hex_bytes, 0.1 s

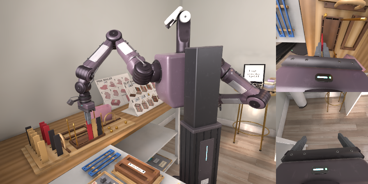R 609 547 1293, 40 73 55, 81 0 -59, 110. L -307 403 848, 0 100 0, -72 0 69, 5. Base. Camera 542, -2 27 96, 100 6 0

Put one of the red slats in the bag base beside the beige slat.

8008008008008008000007FC7FF823800800800FFF800800800
